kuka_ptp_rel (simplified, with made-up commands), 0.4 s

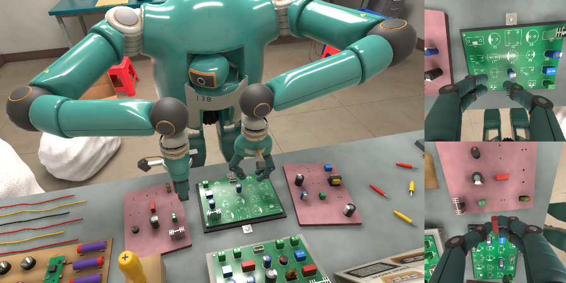R joints 78 56 -61 114 -98 94 70, 417 -149 86, -2 -2 -100, -100 -6 2, 6, tips 0 -12 145, 12 10 146, -12 12 146. L joints 101 42 -87 111 -91 77 -7, 392 37 73, -1 2 -100, -12 -99 -2, 26, tips 0 22 145, 12 -21 146, -12 -21 146. Torso joints 457. Base. Camera 808 -127 594, -73 11 -67, 19 98 -4

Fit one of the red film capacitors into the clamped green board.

R: PTP_REL {A1 5.98, A2 -16.84, A3 -2.98, A4 -10.70, A5 -1.97, A6 1.68, A7 7.66}
R: GRIP(0.0)
L: PTP_REL {A1 -3.55, A2 19.65, A3 -2.15, A4 11.38, A5 -2.04, A6 -3.53, A7 -10.19}
L: GRIP(25.9)
